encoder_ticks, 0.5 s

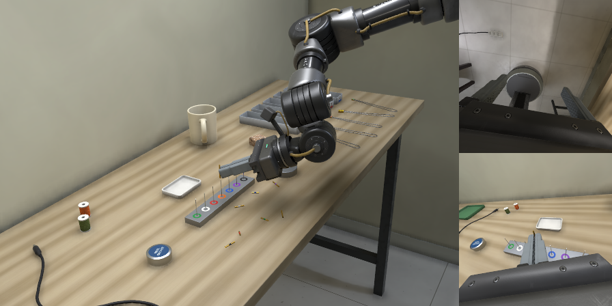R joints 50 62 -72 96 -67 -87 -6, 516 -628 78, 44 -82 -37, -88 -47 0, 2. L joints 125 -15 -131 85 -41 37 -166, 510 -53 223, 0 0 -100, 0 -100 0, 110. Torso joints 740. Camera 1218 -20 562, -69 -58 -43, -63 78 -5
2616,2758,1226,3142,1284,1054,1981,2,3469,1876,560,3018,1579,2471,164,110,740

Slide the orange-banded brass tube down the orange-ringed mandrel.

2623,2755,1208,3138,1292,1056,1984,0,3469,1876,560,3018,1579,2471,164,110,740
